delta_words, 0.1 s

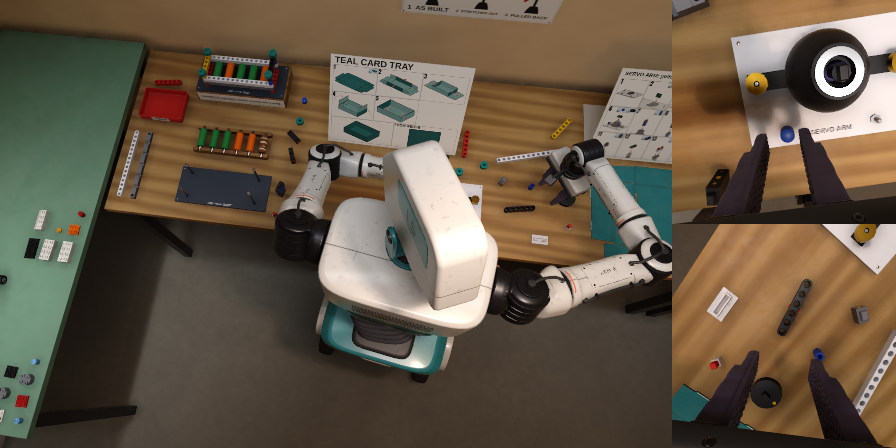R 565 1406 541, 0 100 0, -38 0 93, 55. L 218 1465 511, 1 100 2, 99 -1 -14, 34. Base. Camera 1524, -4 95 30, 100 4 0

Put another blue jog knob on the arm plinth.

R right 0 L left 25 up 19 away 17 tipaway 1 ccw 1 B500500500
